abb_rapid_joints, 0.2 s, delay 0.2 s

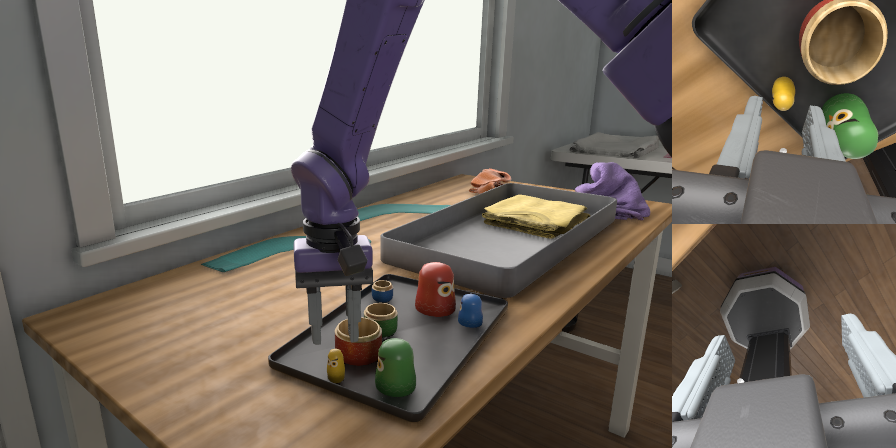R joints 152 45 45 125 -27 -88 83, 388 -172 291, 0 0 -100, 0 -100 0, 94. L joints 140 20 -19 111 3 -29 -31, 419 422 78, 0 0 -100, -26 -97 0, 37. Torso joints 732. Base. Camera -165 623 418, 90 -32 -30, -34 -94 -2
T_ROB_R: MoveAbsJ [152.1,44.6,44.7,124.6,-27.3,-88.3,83.2], vmax, fine, tool0;
T_ROB_R: g_MoveTo 94.0;
T_ROB_L: MoveAbsJ [140.1,19.9,-19.2,111.0,3.0,-29.4,-30.9], vmax, fine, tool0;
T_ROB_L: g_MoveTo 37.1;
Set_torso [732.0];
Set_base [0.0,0.0,0.0];

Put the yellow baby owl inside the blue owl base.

T_ROB_L: MoveAbsJ [135.6,21.3,-17.9,109.4,2.1,-26.0,-31.8], vmax, fine, tool0;
